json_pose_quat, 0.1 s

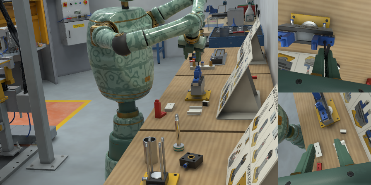R 493 -193 258, -26 56 -79, 97 15 -21, 42. L 411 87 187, 2 -1 -100, -14 99 -1, 5. Base. Camera 1147 -1761 610, -49 82 -28, 87 49 -9
{"right": {"position": [0.493, -0.193, 0.258], "rotation": [0.300, -0.640, -0.696, -0.124], "gripper": 0.042}, "left": {"position": [0.411, 0.087, 0.187], "rotation": [0.010, -0.069, 0.998, -0.006], "gripper": 0.005}, "base": [0.000, 0.000, 0.000]}

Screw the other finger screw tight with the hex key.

{"right": {"rotation": [0.300, -0.641, -0.696, -0.124]}, "left": {"position": [0.410, 0.088, 0.184], "rotation": [0.008, 0.175, 0.985, -0.008], "gripper": 0.000}}
